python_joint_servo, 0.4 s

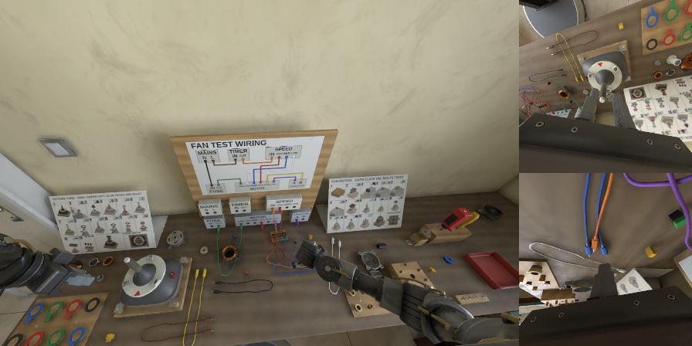R joints 19 30 -63 92 11 -94 109, 443 -305 66, 26 -51 -82, 89 46 0, 0. L joints 110 89 -114 138 -76 -7 110, 326 450 352, 17 -10 -98, 47 88 -1, 28. Torso joints 922. Base. Camera 134 -6 865, 74 -6 -67, -7 -100 0
right.servo_j([0.329, 0.520, -1.096, 1.614, 0.198, -1.636, 1.894])
right.gripper.move(0.000)
left.servo_j([1.918, 1.552, -1.995, 2.407, -1.322, -0.118, 1.912])
left.gripper.move(0.028)
torso.move(0.922)
base.move(0.000, 0.000, 0.000)

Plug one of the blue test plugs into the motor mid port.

right.servo_j([0.327, 0.516, -1.092, 1.598, 0.197, -1.619, 1.890])
left.servo_j([1.918, 1.552, -1.996, 2.406, -1.321, -0.118, 1.911])
